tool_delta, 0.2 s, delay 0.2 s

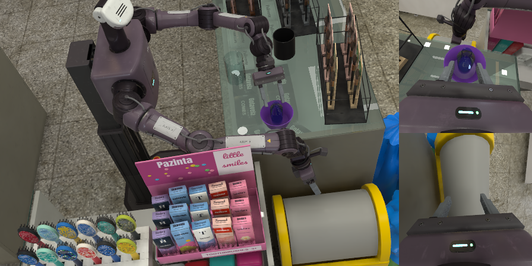R 159 1610 887, 34 92 -21, 8 -25 -97, 70. L 40 1398 1126, 13 64 -76, -98 0 -17, 52. Camera 2503, -14 80 58, 99 17 0

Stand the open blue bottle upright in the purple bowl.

R500500500500500500500 L528501441500500500518
